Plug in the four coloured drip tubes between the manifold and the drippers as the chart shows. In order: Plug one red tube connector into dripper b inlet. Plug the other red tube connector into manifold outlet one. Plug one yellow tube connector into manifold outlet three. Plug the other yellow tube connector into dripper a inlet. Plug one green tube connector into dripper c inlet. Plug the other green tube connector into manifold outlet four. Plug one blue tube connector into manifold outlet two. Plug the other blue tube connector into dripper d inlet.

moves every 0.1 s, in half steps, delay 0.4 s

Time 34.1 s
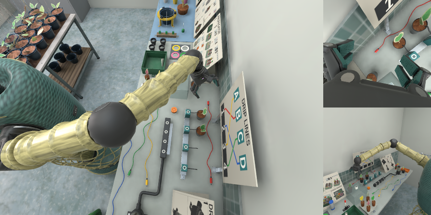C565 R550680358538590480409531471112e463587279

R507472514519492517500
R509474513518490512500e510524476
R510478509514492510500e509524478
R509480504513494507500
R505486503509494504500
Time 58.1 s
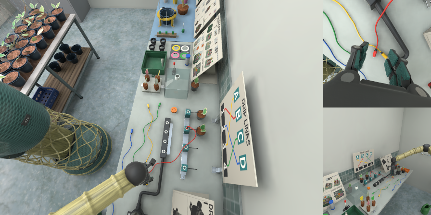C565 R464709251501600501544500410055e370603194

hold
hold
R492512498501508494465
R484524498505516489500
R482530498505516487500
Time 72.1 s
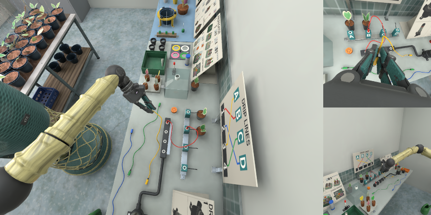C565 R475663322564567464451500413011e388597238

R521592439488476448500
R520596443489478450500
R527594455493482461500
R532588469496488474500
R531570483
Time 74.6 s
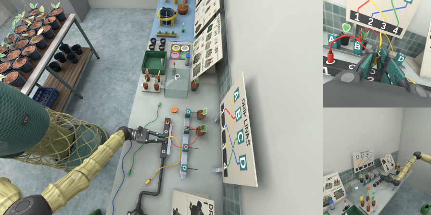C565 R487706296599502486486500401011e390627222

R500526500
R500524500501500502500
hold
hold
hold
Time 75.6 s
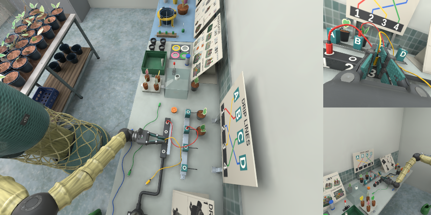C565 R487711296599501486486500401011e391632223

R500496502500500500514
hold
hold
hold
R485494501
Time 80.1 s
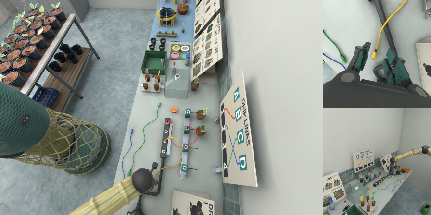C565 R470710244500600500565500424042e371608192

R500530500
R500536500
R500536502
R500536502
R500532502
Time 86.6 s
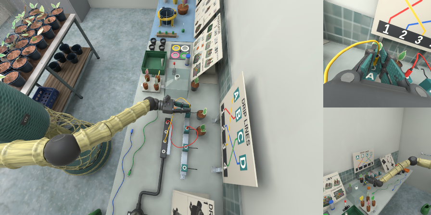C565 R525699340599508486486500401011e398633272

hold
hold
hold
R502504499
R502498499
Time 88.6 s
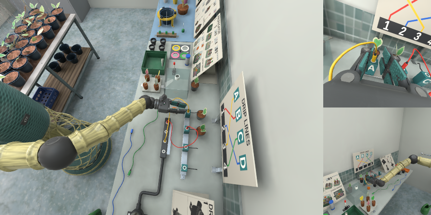C565 R517695340596523486485500401025e398623266

R446504526525560557500
R450516529531564553500
R452520528534566545507
R453524526536568537500
R455530524536572529509
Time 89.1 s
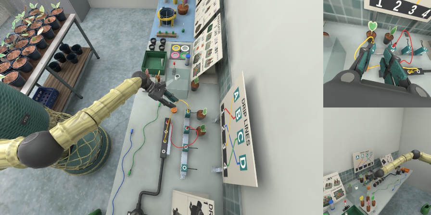C565 R501686346563570465451501413029e396615273

R457536525538576523500
R459538523538578515507
R461540524537580509500
R464542522536576504505
R469544519531566499500
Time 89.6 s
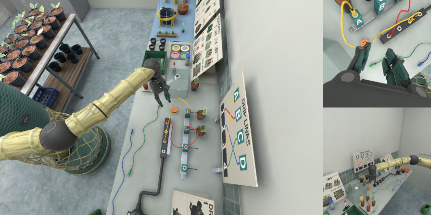C565 R489693352513595471408501462042e397628284

R476548515523550499500
R487548509515528499500
R495540505
R498520501
hold
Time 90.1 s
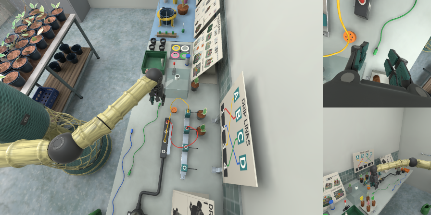C565 R480705358500600497403501524054e398638272

hold
hold
hold
R505530497500502500471
R508558494500504500468
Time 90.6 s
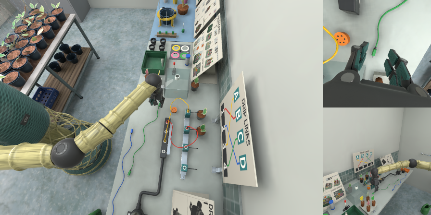C565 R479710358500600500404500528054e399641270

R505564495
R502546499
R500524502
hold
hold
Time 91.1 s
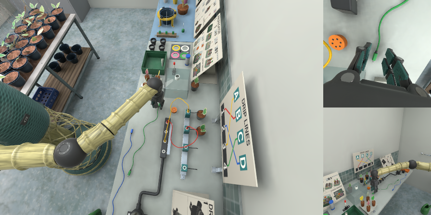C565 R481720357500600500405500530022e398646271

R498500500500502500478
hold
hold
hold
hold
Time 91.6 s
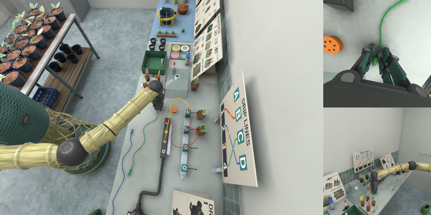C565 R480723357500600500405500531022e398648272

hold
R498472489
R495442476500498500500
R493414459496490501500
R490406446491480504500
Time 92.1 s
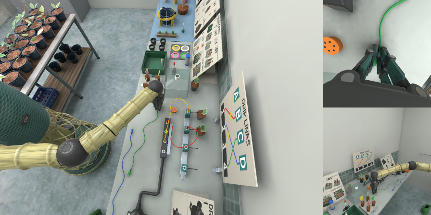C565 R480723357500600500405500531011e398648272

R493410437483464504500
R490420430474450504500
R491428424471442501500
R491434426469440499500
R491436426468440496500
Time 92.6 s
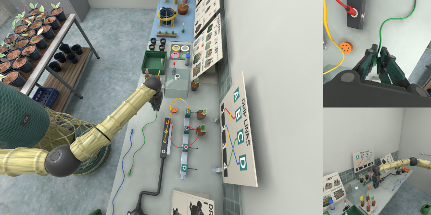C565 R479705347500600495402501520011e399637263

R492438428469442493500
R493436426472440489500
R493436426475440486500e474440422
R492438428478442482500
R494438431478442480500
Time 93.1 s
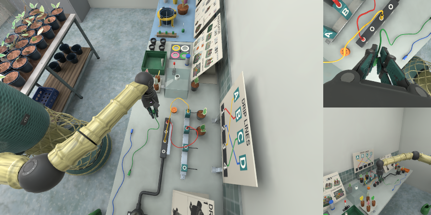C565 R476684326514594469408501461011e395616249

R496436431480440479500
R497440434483442477500
R504450433486442472500
R513462437489444469500
R526476444492446463500
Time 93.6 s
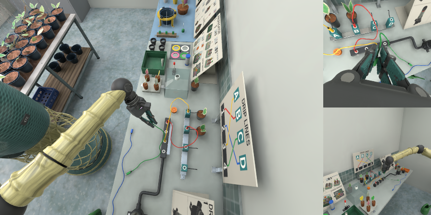C565 R475667306549581467444500417011e385600224

R538490452495446460500
R555514460501450455500e459574404
R568532465503454451500e474604420
R572546476506464456500e489622442
R567550487509472461500e500624465
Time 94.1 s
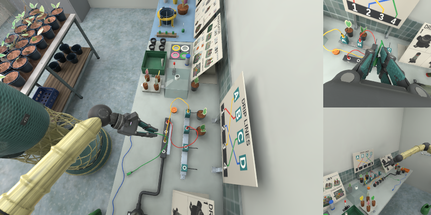C565 R480658290582557494493500400011e370599195

R564552491509478463500
R560550492507482469500e508612494
R556548491510484474500e511592505
R555546495510484474500
R557558503509488480500e520588527
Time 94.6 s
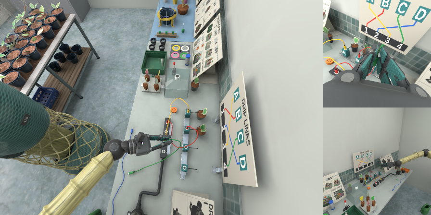C565 R498668284594522524525500403011e367628182

R562572509507492487500e529580544
R554568517504496493500e526578545
R536560513
R521538507
hold
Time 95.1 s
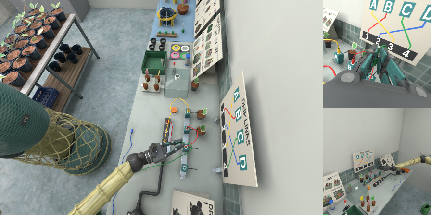C565 R513683284593502538538500407011e372651187

hold
hold
hold
R492510482
R486520466
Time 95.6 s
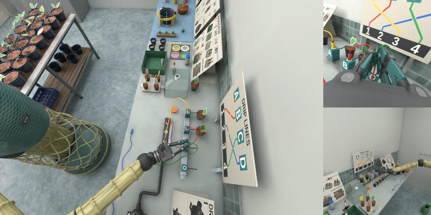C565 R518692286593500537537500407011e374660193

R485528468
R491532486
R498524510
R503508530
R503500538
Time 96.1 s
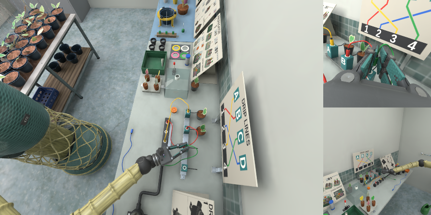C565 R516695280593501537537500407011e371663189

R505498538
R505500538
R504498534
R501484515
R499468494
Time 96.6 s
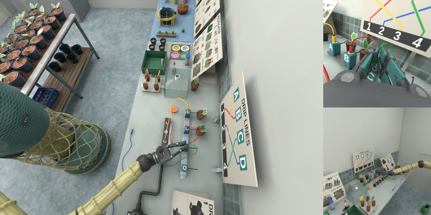C565 R517698287593500537537500407011e373665193

R500468473
R504478468
R503490478
hold
hold
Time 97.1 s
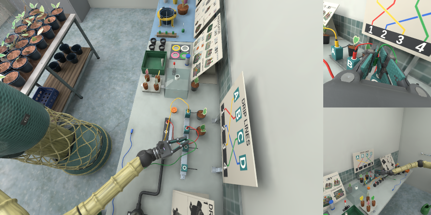C565 R517694288593500537537500407011e374661194

R500498502
hold
hold
hold
R498514493
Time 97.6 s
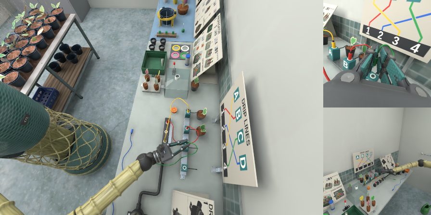C565 R518692285593500537537500407011e374661192

R495530486
R496532489
R499524496
R500520500
R500520502
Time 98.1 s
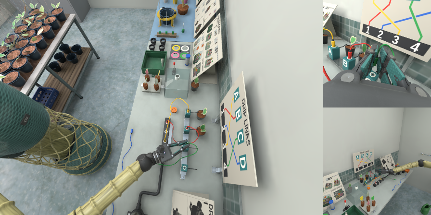C565 R517695284593501537537500407011e373663191

R500520502
R500524502498500500500
R500522500
R500520500
hold
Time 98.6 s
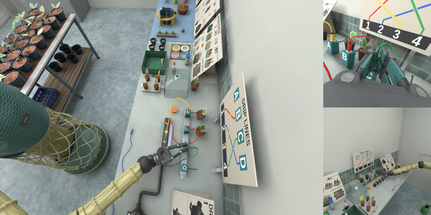C565 R517700283593500537537500407011e372668192

hold
R500504500
R500496500
hold
R500496500
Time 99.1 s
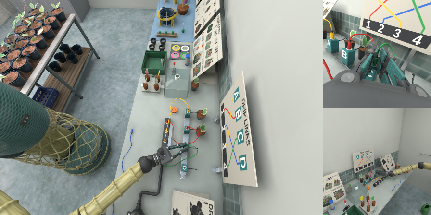C565 R517702283593499537537499407011e372670192

hold
hold
R500496500500500500514
hold
hold
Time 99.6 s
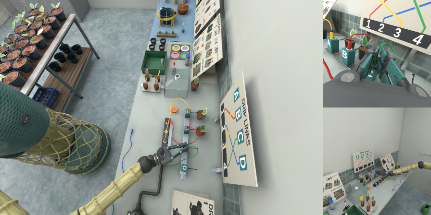C565 R517702283593501537537500407011e372668192

hold
R486496497
R464486487500500502500
R453472483496500509503
R459460484491500519500e485410459
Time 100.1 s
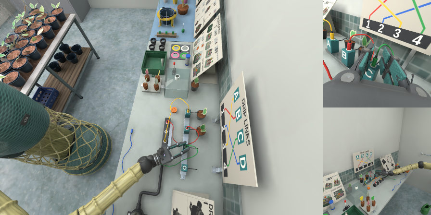C565 R517701283593501537537500407025e372668192

R468454488490500526500e492390471
R467454490489500528500e496370481
R464464487487500530500
R462478485486500534500e497364503
R465480483486502534503e493366511
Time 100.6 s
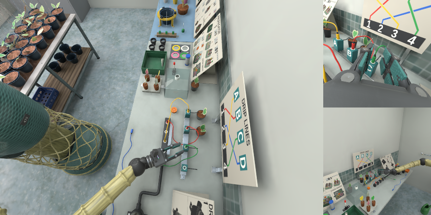C565 R507694279592513537537500407028e368651183

R462488485488502534503e496362526
R465488483488502534500e497358540
R470492487489502528500e496378542
R478496491491502522500e498406541
R482502490491502520500e500420541
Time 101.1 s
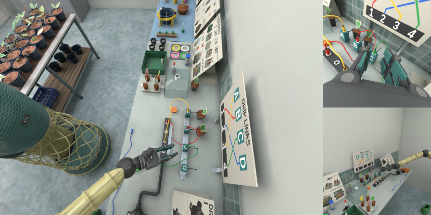C565 R497687275585542533536500407031e366616183

R481504491493502519500e501422548
R479502495493502519500e501416558
R479502493491502519500e502410570
R480500491492502517500e502404585
R480504491493502519500e503406597
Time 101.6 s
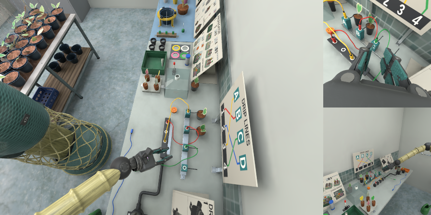C565 R491687272574561528535500406031e365593192

R480502491493504519505e502412605
R482500490492504517500e499436582
R478504491492504517500e497470536
R476508490494502517500e496500491
R474512488493502519500e495516468
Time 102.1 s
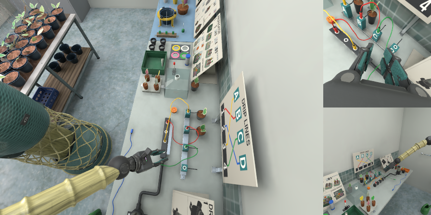C565 R485688269564574523533501406035e365570213

R475512492493502519500e497518470
R477510494496502518500e498512481
R477506494496502518500e500506492
R476508490494504517500e500502498
R470512487493504521511e502502499
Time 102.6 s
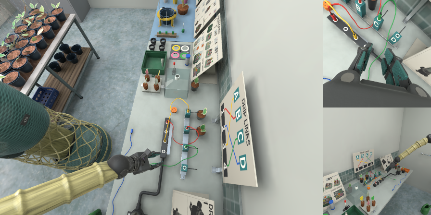C565 R479690266552584516531499405036e364569214

R444530476489506538500e506514493
R418548466485510552519e514526493
R416560465487510553500e521532497
R429560469489508545500
R457556482493506529500
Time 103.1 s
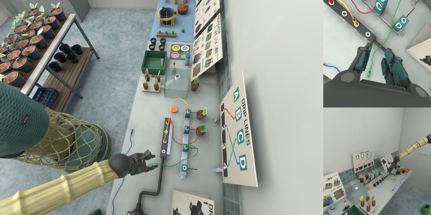C565 R469694262532594509527500404047e364570212

R483548494
R496528499
hold
R500498500
hold
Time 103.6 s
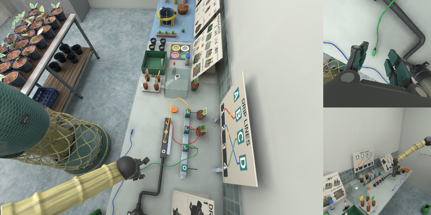C565 R454709256501600500521500402055e370578212

hold
R497528505500500502470
R494554509500500502467
R494560509
R497544503
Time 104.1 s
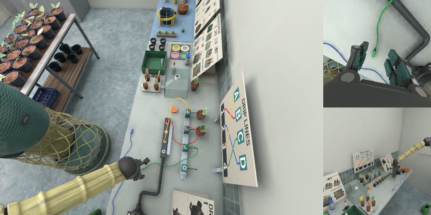C565 R454711256501600500521500402055e370579212

R498524501
hold
hold
R500498502500500500478
hold
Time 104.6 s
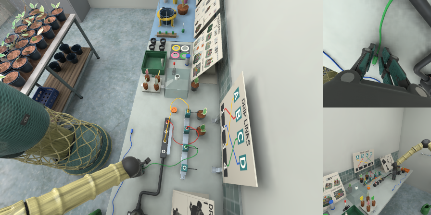C565 R453723257500600500521500402022e375586214

hold
hold
hold
hold
Re498508489
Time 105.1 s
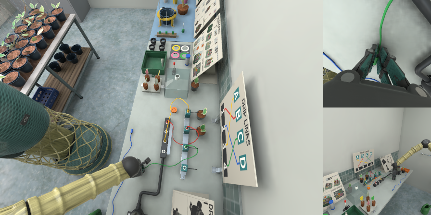C565 R453723257500600500521500402011e375585214

Re496526466
Re493540451
Re492544449
Re492548449
R499500504e491552451
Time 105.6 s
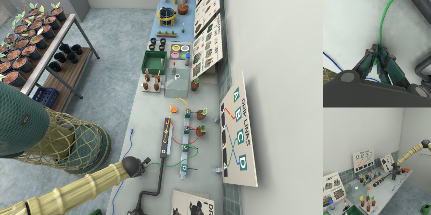C565 R453723258500600500521500402011e374588211

Re492554455
Re490554456
Re491558459
R503490503e493546470
R511466507e495510488
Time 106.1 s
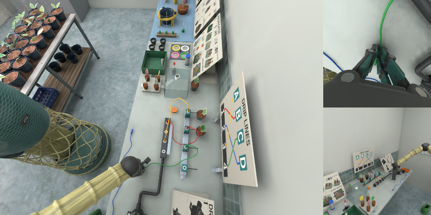C565 R453723258500600500521500402011e372601197

R521442515502502492500e492480498
R530424528504508474500e483460494
R535422533506514458500e472450487
R535432535507518446500e470462480
R535444535506518442500e473468483
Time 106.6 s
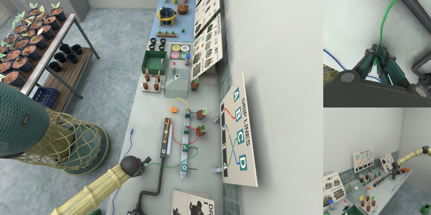C565 R456716259502600501520500402011e370607191

R531458532505516444500e485474494
R527466531503514445500e494486501
R526472531500512447500e504494509
R526478529500510447500e513516507
R528482527500510447500
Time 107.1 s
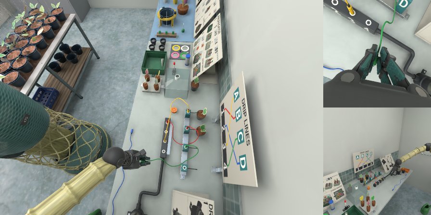C565 R465699268547588501505499400011e364597188

R530488528499510444500
R532490530496508439500
R533494533495508437500
R537500534495508437500
R543520527495508443500
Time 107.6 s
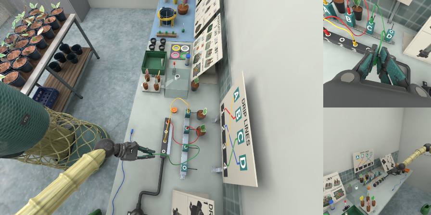C565 R473692275583556495494500400011e368604190

R545538519494506457500
R535548508495502476500
R520546501
R507526498500500498500
R502508500
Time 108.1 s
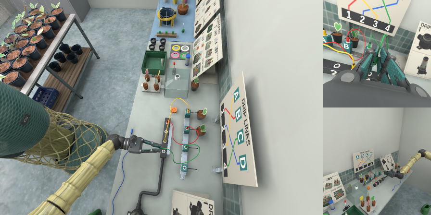C565 R484695282599509486486500401011e380625200

hold
hold
hold
R492516498
R486532497
